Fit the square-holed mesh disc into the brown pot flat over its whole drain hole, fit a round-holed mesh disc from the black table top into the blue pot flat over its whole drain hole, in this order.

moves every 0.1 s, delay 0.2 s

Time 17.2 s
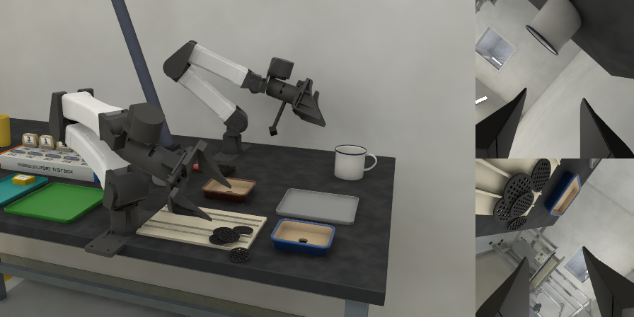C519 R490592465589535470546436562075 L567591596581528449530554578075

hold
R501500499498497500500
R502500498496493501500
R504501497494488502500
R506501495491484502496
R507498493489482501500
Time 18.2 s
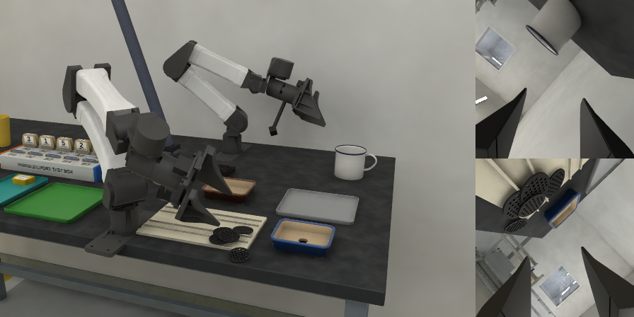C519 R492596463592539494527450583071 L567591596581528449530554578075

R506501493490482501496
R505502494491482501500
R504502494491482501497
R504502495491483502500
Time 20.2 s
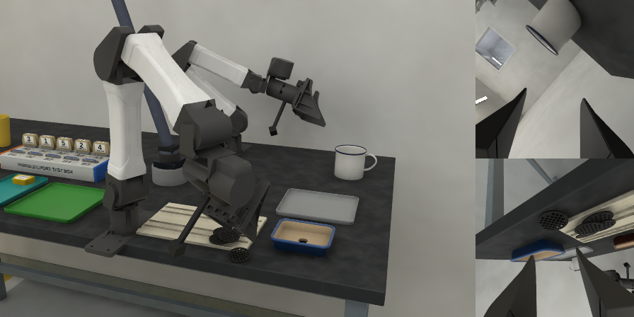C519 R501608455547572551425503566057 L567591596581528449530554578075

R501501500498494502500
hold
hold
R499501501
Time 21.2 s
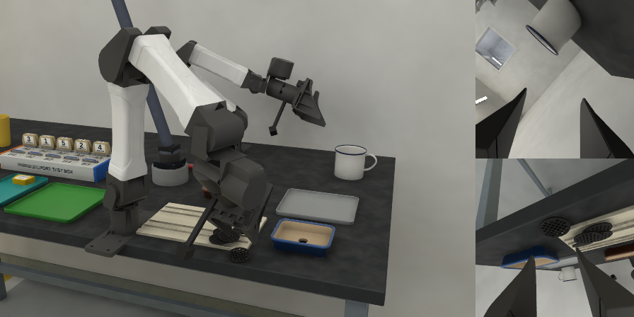C519 R501612456540576551419503558057 L567591596581528449530554578075

R498519502
R498515502
R498512501
R498510501
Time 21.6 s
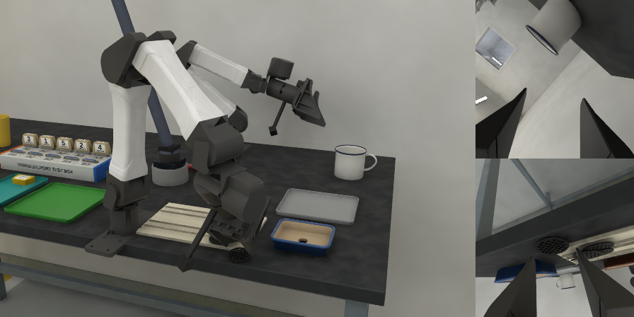C519 R500618457538577551418503557057 L567591596581528449530554578075

R498509501
R499508502
R498508502
hold
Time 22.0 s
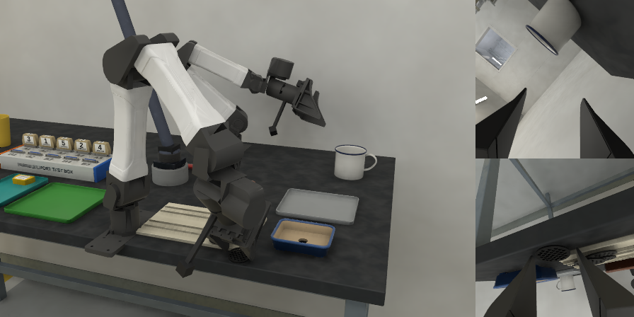C519 R500620457538577551418503557057 L567591596581528449530554578075

hold
R498508502500500502485
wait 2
R496508503
R496502503
R496493503
R496480509500499502497
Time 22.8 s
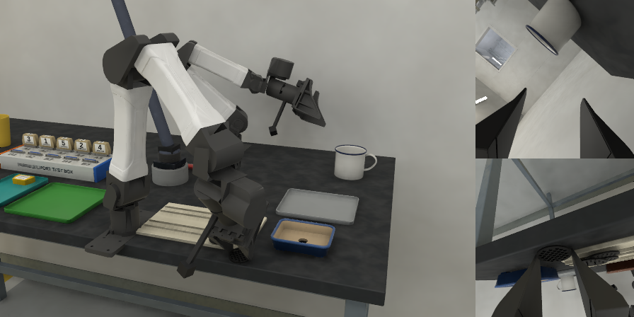C519 R501620457539577551418503557044 L567591596581528449530554578075

R498467519499497501500
R500463530497495499500
R499469539497494499500
R496478546498494500500
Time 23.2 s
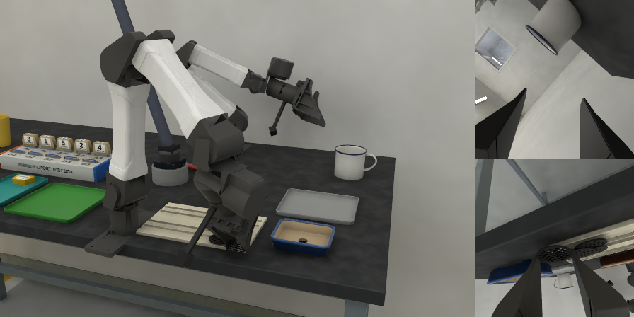C519 R499612463535577553417500555044 L567591596581528449530554578075

R492486550499494501500
R491491552500494502500
R493492550499494501500
R494493551498494500500
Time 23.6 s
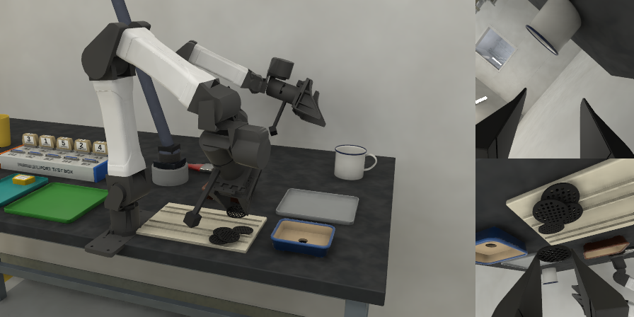C519 R499603481532577555412503548044 L567591596581528449530554578075

R495495551498493499500
R495497551499493500500
R496498551499493500500
R495499552499493499500
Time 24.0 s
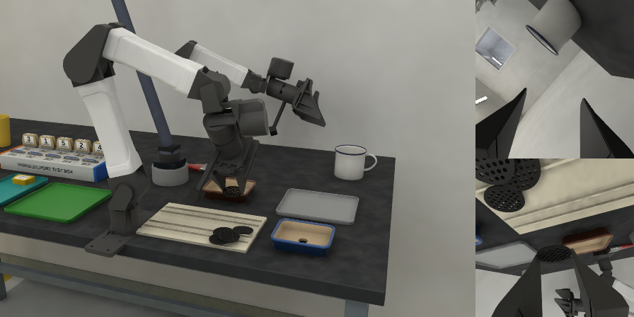C519 R498600502526578557408502540044 L567591596581528449530554578075

R495502551500494499500
R494505549500494499500
R495510544499493500500
R495515535499494501500
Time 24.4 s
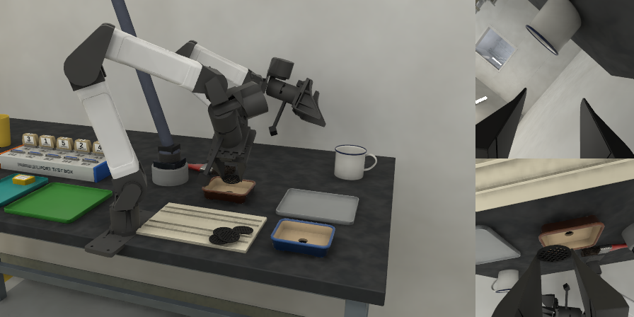C519 R497600523522578559405504531044 L567591596581528449530554578075

R497514524499495501500
R499510515
hold
hold
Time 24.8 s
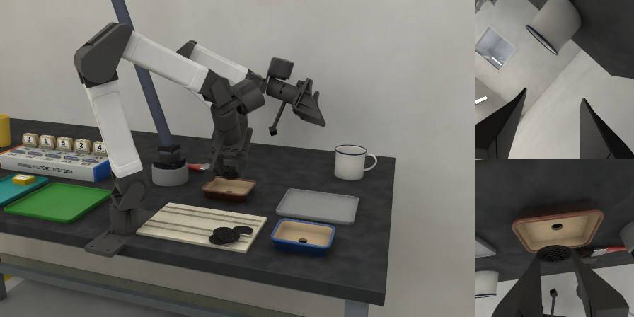C519 R496603535518578560403504523044 L567591596581528449530554578075

hold
R498507502
R497511504
R496516505500501501500
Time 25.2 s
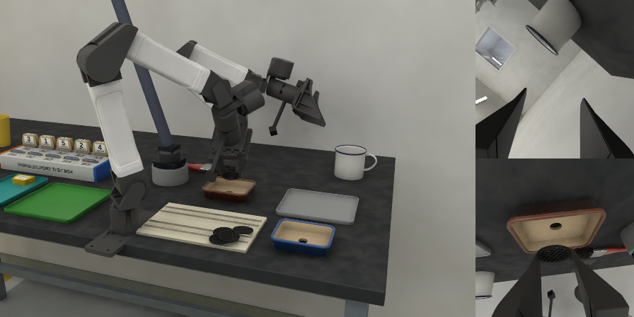C519 R496604537517578560403504523044 L567591596581528449530554578075

R496519504
R496520503
R497520503
R498517502
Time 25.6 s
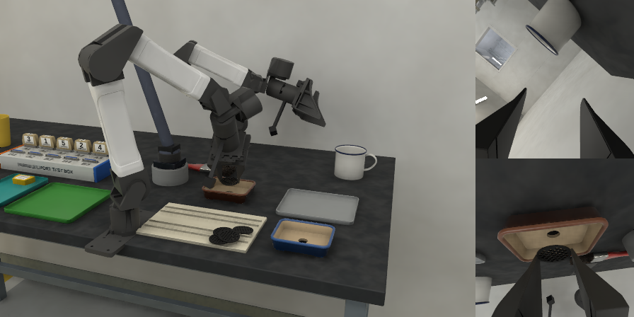C519 R495610538517578560403504523044 L567591596581528449530554578075

R499514501500500501500
R499511500
R499510500
R498509500
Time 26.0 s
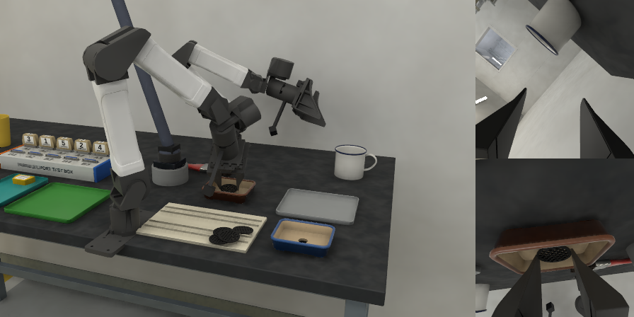C519 R495614539517578560403503523044 L567591596581528449530554578075

R498508500
hold
hold
R498507499500500501508
hold
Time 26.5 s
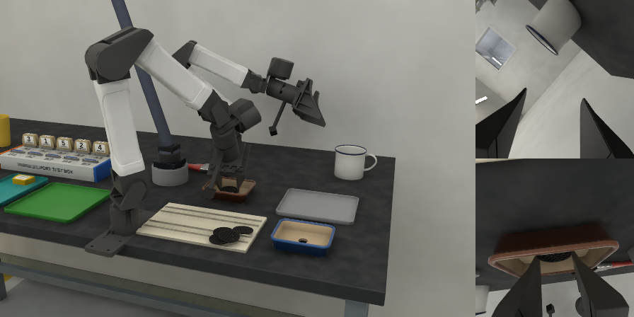C519 R495615539517578561403504523044 L567591596581528449530554578075

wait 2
R497506499
R497497498
R498486497499501501500
R499471491499502501500
R506460483500505499500
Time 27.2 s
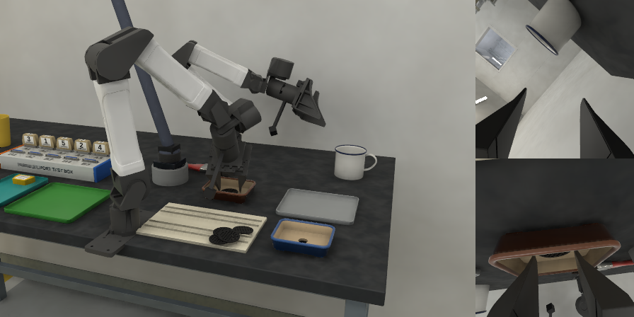C519 R495615539517578560403503523052 L567591596581528449530554578075

R510465470501507498500
R510480457501508498503
R509491449500509499500
R509496448500508499500
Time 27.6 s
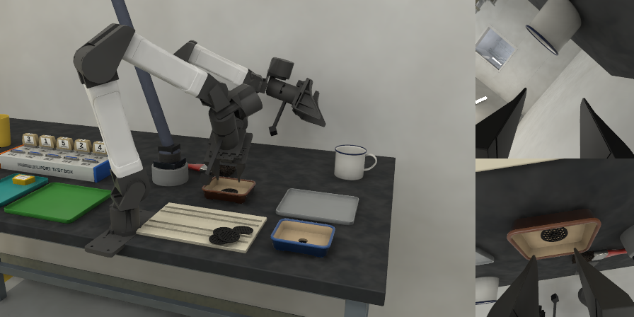C519 R496604529521579558405503531054 L567591596581528449530554578075

R507501448499508500500
R506504448499508501500
R506505448500509501500
R508507449500509501500
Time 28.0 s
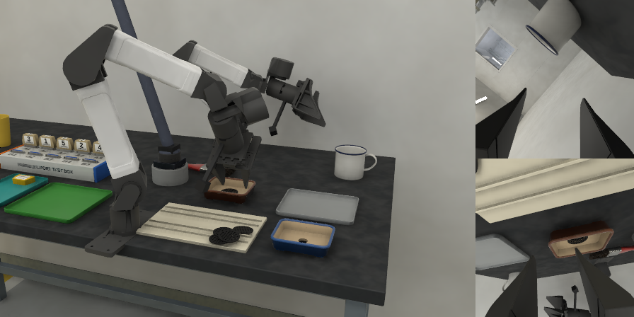C519 R500603509529579554409504542055 L567591596581528449530554578075

R509508453500509500500
R509509459500508500503
R507508470500507500500
R506505480500506500500
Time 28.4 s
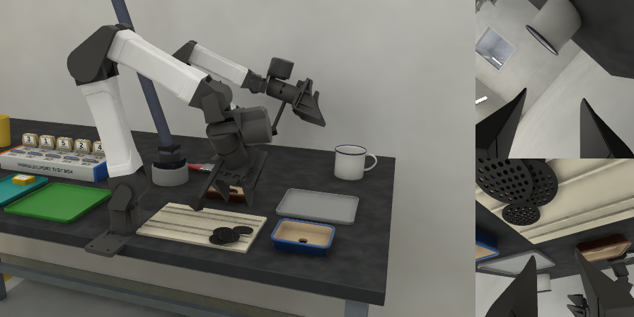C519 R502607489535580550415504552057 L567591596581528449530554578075

R505501490
R505500495
hold
hold
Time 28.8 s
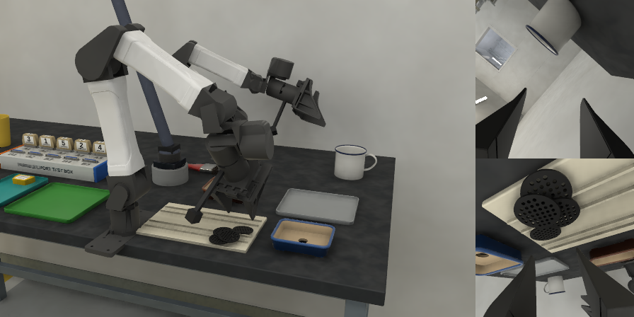C519 R502609482536580547418503558058 L567591596581528449530554578075

R504503497
R504508497
R503515498500501499500
R500521499
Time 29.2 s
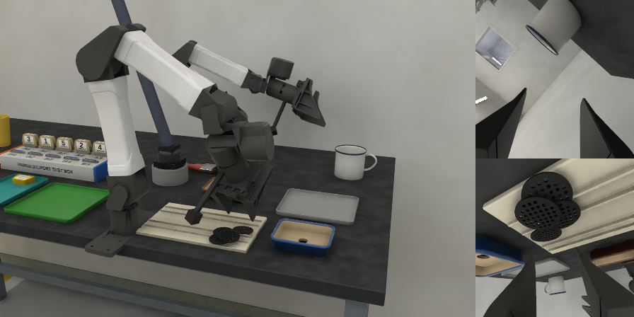C519 R503610482537580547419504558058 L567591596581528449530554578075

R498520499
R499514499
R500510500
R500509500
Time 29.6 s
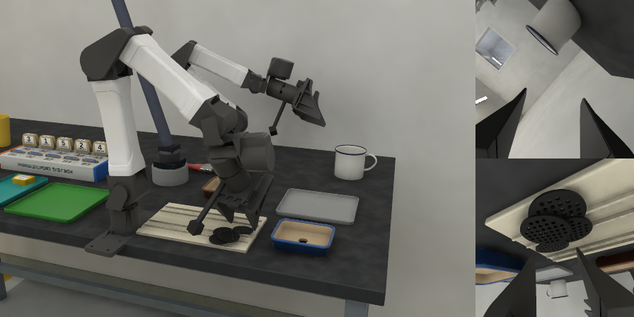C519 R503615481538580547419504559058 L567591596581528449530554578075

R499508500
R498508500
hold
hold
R498508500500500501484
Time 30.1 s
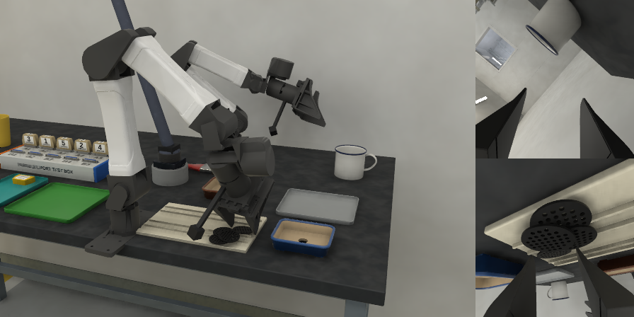C519 R504617481538580547419505559058 L567591596581528449530554578075

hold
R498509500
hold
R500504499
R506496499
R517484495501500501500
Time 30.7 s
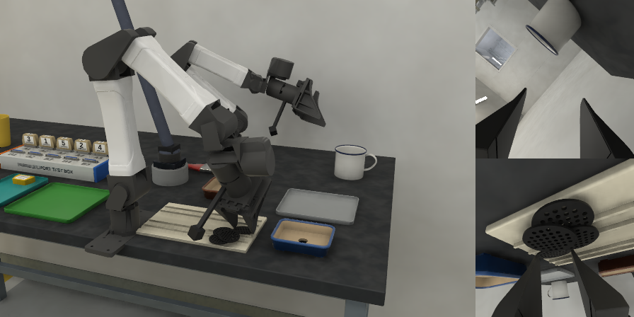C519 R504617481539579547419505558044 L567591596581528449530554578075

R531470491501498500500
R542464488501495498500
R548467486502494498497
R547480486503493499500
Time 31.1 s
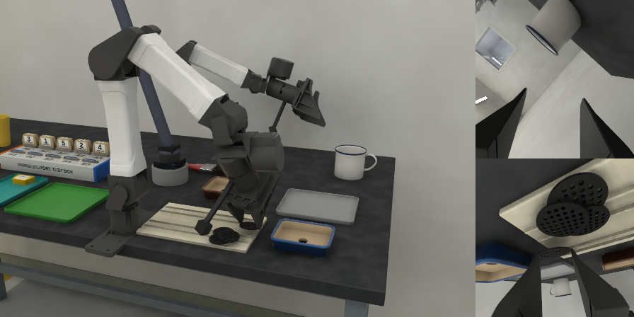C519 R512610479537579548418504557044 L567591596581528449530554578075

R544494486503493500500
R535505488503494500500
R523511492502495500500
R512510495
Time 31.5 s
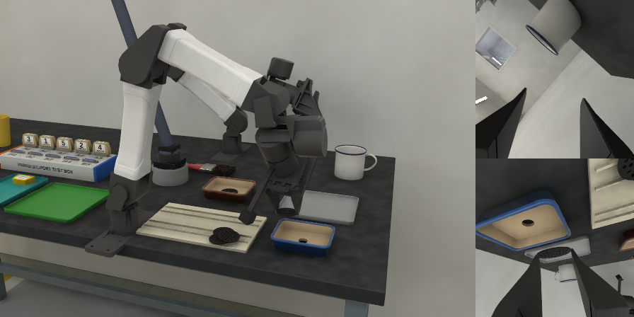C519 R530603473535577553413505550044 L567591596581528449530554578075

R504506498502498501500
hold
hold
R501501500
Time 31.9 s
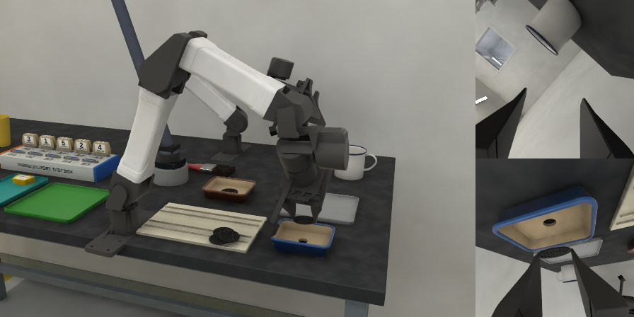C519 R534606471533577555412505547044 L567591596581528449530554578075

R501504499
R500511499
R499518499
R498525500502500500500
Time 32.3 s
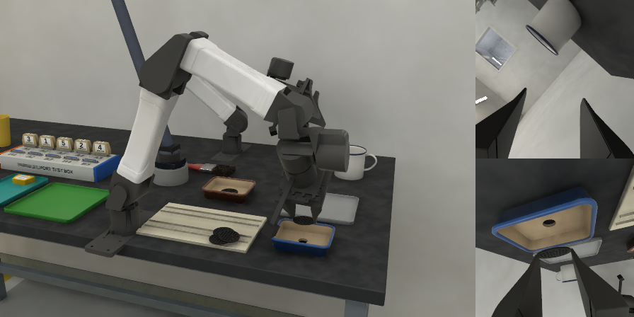C519 R534607471533577555412504547044 L567591596581528449530554578075

R497526500
R498522500
R499515500
R500511500
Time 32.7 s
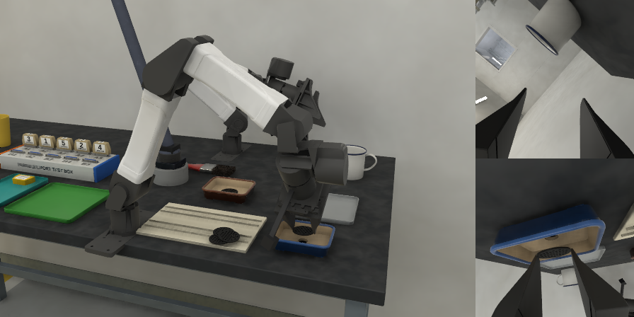C519 R534614471533576556412504547044 L567591596581528449530554578075

R499510500
R499510500
hold
hold
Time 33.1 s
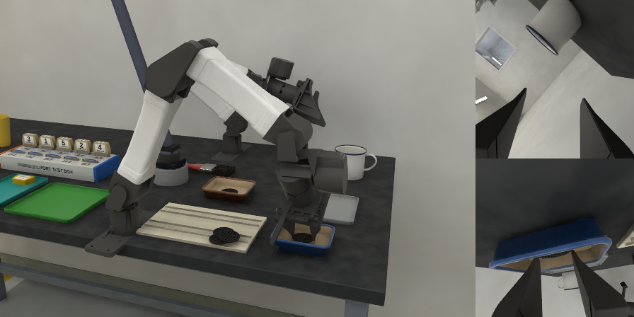C519 R534616471533576556412504547044 L567591596581528449530554578075

R499506500501500500508
hold
R500505500
R499496500
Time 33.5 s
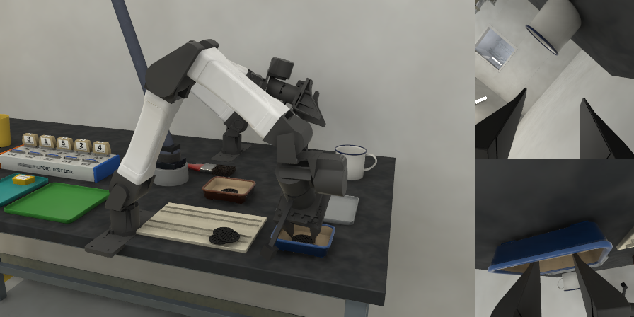C519 R534617471533576556412504547052 L567591596581528449530554578075

R499484499500500500505
R495465500500502500500
R491448500500504498507
R482442500499506496500
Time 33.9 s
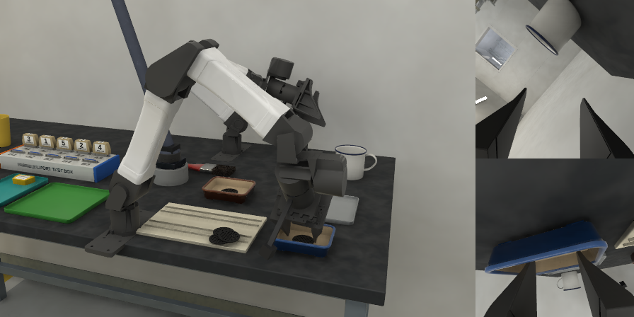C519 R533615472531576557412501547057 L567591596581528449530554578075

R472447501499508496507
R465458502500509498500
R462472504501509500504
R468486504501507501500
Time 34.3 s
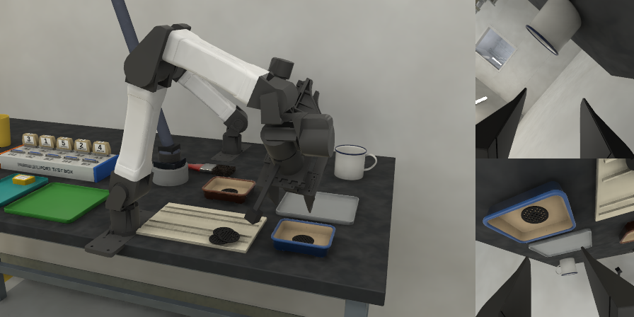C519 R525594472539575553416506554071 L567591596581528449530554578075

R476497503501506501500
R486501501
hold
hold
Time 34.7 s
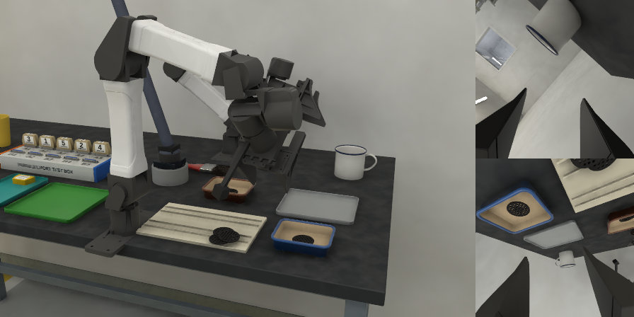C519 R515590474543575551420504560075 L567591596581528449530554578075

hold
hold
hold
hold
